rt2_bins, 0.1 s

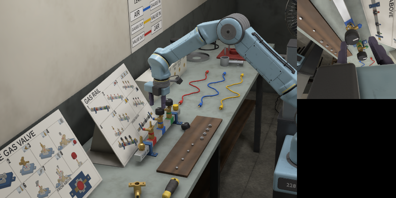R -14 -592 151, 0 -1 -100, -28 -96 1, 49. Base. Camera 1588 69 925, -84 -38 -39, -39 92 -5

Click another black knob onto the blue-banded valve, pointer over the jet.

0 127 123 128 128 128 128 81 128 128 128
